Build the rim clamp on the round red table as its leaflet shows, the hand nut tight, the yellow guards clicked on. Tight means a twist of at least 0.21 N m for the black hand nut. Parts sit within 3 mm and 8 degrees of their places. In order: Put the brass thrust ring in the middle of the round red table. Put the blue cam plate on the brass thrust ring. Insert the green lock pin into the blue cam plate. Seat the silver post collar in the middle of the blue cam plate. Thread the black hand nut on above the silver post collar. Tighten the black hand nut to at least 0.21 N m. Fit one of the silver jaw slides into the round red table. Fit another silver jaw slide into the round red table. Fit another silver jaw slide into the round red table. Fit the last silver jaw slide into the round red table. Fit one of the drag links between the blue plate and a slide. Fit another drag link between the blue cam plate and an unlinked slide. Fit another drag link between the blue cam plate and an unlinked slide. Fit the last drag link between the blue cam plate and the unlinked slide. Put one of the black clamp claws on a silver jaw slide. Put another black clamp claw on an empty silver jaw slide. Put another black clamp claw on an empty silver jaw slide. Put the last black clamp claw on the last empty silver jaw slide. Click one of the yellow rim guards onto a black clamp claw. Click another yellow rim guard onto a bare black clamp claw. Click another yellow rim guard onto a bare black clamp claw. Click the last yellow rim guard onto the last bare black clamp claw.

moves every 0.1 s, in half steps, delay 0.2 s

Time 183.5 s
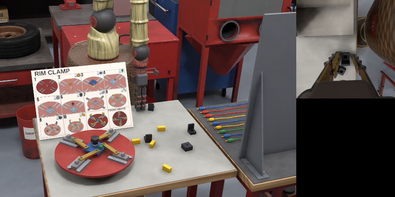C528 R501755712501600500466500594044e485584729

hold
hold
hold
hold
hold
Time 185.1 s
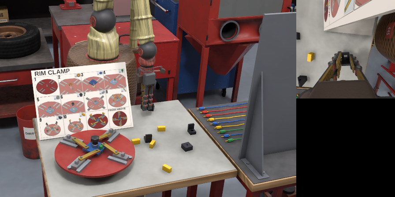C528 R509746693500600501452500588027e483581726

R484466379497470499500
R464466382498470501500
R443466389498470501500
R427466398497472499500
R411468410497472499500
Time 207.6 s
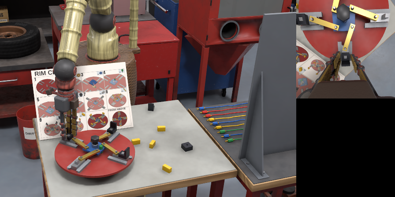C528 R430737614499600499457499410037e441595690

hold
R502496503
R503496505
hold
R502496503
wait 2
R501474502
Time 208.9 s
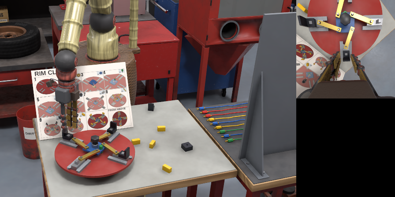C528 R431726614499600499459498409037e442590694

R602476547501466502500
R609490555502462499500
R608498560502458499500
R604500562502456499500
R604502565502456499500
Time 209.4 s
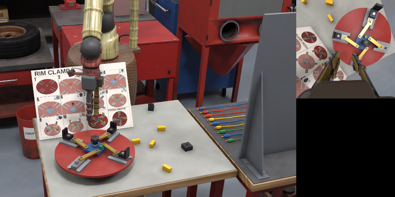C528 R455719625499600499487499401043e452581705

R604504570502456499500
R601504572501454497500
R599504576501452497500
R596504578502452499500
R592504580502452499500
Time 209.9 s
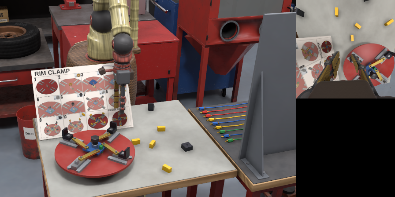C528 R484720643498600498530499405043e464577715

R590504584501452497500
R585506587503452498500
R578510592503454498500
R572514596503454498500
R553518604502454499500
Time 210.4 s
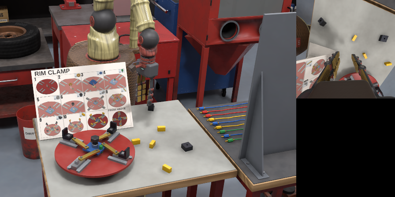C528 R509722666498600498569500427043e474574726

R531524611502456499500
R509530617502458496500
R493534615502460496500
R484546605503464498500
R481554587504468499500
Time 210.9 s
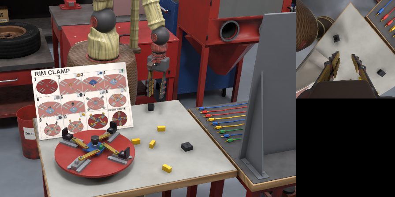C528 R520729695499600498592500461043e479573737

R485552556503476501500
R489542527502486499500
R492522510
R495504503
hold
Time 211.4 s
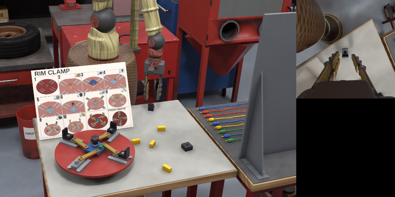C528 R517742712499600499599501483043e484577739

hold
hold
hold
R497498499
hold
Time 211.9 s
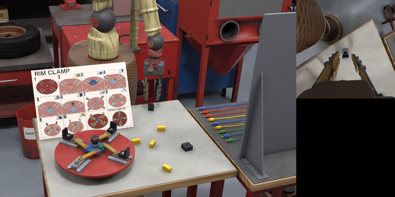C528 R517742712500600499599500483043e485577739

hold
hold
R496514501500498500500
R494530502501498497500
R496540501
R497542499
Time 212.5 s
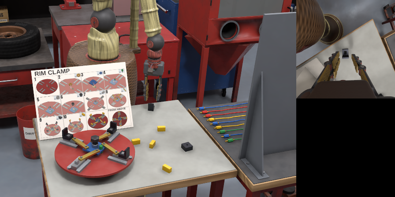C528 R516744711500600499599500483043e486578738

R497538502
R498528504
R498512501
hold
hold
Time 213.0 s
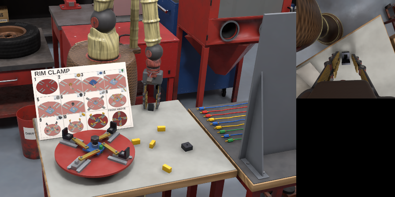C528 R516755712500600500599500484043e492586732

R497498502500500500474
R498498501
hold
hold
hold
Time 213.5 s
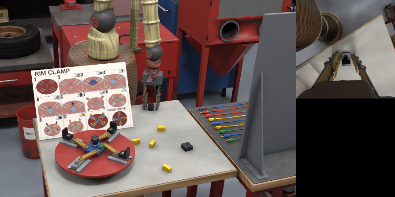C528 R516756712500600500599499484043e493586731

hold
hold
hold
hold
hold
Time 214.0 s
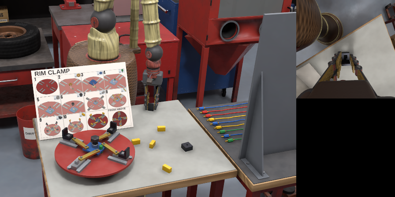C528 R516756712500600500599499484027e493586731

hold
hold
R497496502
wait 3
R499476491
R499456477
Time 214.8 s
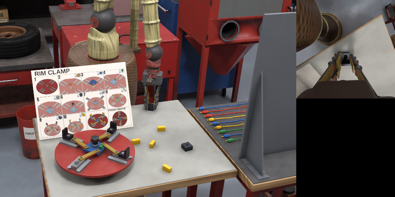C528 R516756712500600500599500484027e493586731

R501446444500504500500
R503450411
R503460385500504500500
R499470376498506501500
R493476375498506501500
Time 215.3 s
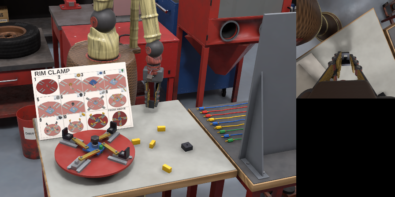C528 R517746700501600500598499482027e486581730

R487480376498506501500
R480480376498508501500
R474480375496508501500
R468480377496506501500
R463480380498506501500
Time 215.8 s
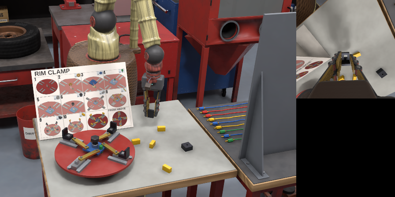C528 R514740666501600501597500476027e483584716

R457478382498506501500
R448480383497506499500
R443480386497508499500
R437480391498508501500
R432478394497506502500
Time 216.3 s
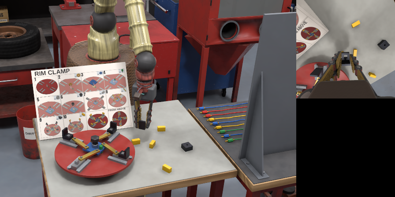C528 R504735633501600501596499470027e477590701

R427480398497506502500
R420480402498506501500
R416480407497506499500
R411480410497506499500
R407480415498506501500
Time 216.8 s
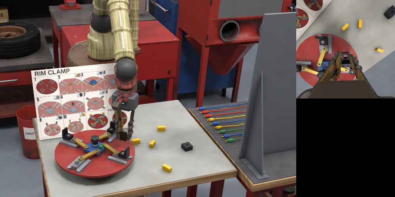C528 R485731604500600501593500464027e468598687

R403482420498506501500
R404486425498506501500
R404496432498506501500
R412506441
R438518462497504502500
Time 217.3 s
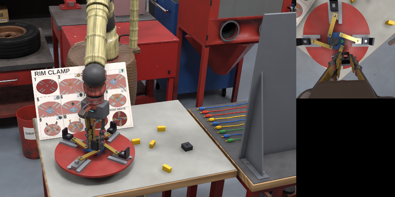C528 R459727581501600501591500459027e455608675

R468524481
R489514498
R499500503
hold
hold
